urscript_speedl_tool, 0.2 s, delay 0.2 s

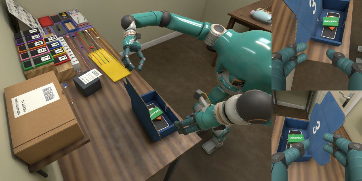R -10 497 583, 14 45 -88, -86 -38 -34, 24, tips 0 -21 145, 12 20 147, -12 20 146. L 158 498 297, -42 84 34, 77 13 63, 37, tips 0 27 145, 12 -26 147, -12 -26 147. Base. Camera 739, -1 75 66, 100 2 0

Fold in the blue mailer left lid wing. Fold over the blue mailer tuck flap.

speedl(in_tool([-0.009, 0.036, 0.021, -0.03, 0.02, 0.02]), a=5) # right
rq_move(207) # right
set_thumb([0.000, 0.000, 0.000]) # right
set_index([0.000, 0.000, 0.000]) # right
set_middle([0.000, 0.000, 0.000]) # right
speedl(in_tool([0.002, -0.034, 0.017, -0.01, 0.01, 0.07]), a=5) # left
rq_move(180) # left
set_thumb([0.000, 0.000, 0.000]) # left
set_index([0.000, 0.000, 0.000]) # left
set_middle([0.000, 0.000, 0.000]) # left
set_base([0.000, 0.000, 0.00])
